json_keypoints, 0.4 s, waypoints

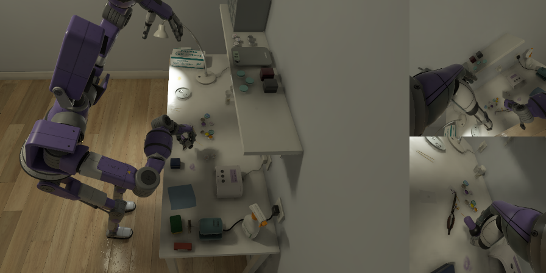R 501 72 101, 20 -21 -96, 73 68 0, 23, tips 16 27 124, 21 65 125, 4 66 125, -13 60 121. L 429 109 667, -5 -1 -100, -100 0 5, 96, tips 15 12 123, 21 -106 124, 4 -106 125, -13 -107 122. Camera 525 -739 1194, 5 61 -79, 100 -5 3
{"right": {"points": [476.7, 96.8, 215.8, 485.1, 56.8, 100.9, 516.8, 86.2, 101.2], "thumb": [15.8, 27.2, 124.2], "index": [20.6, 65.5, 125.3], "middle": [3.5, 65.5, 125.3], "ring": [-12.7, 60.1, 121.4]}, "left": {"points": [435.7, 109.2, 787.1, 371.4, 108.6, 670.3, 487.2, 108.6, 664.2], "thumb": [15.0, 12.0, 123.1], "index": [21.1, -105.7, 124.2], "middle": [4.0, -106.2, 125.3], "ring": [-12.5, -106.9, 121.5]}}

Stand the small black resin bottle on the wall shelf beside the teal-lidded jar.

{"right": {"points": [553.4, 36.6, 375.1, 531.8, 45.2, 256.5, 556.5, 59.6, 256.5], "thumb": [14.8, 41.3, 121.2], "index": [21.1, 57.4, 123.2], "middle": [4.0, 61.5, 123.9], "ring": [-12.5, 59.0, 120.8]}, "left": {"points": [435.9, 108.9, 786.9, 371.6, 108.3, 670.1, 487.5, 108.3, 664.0]}}
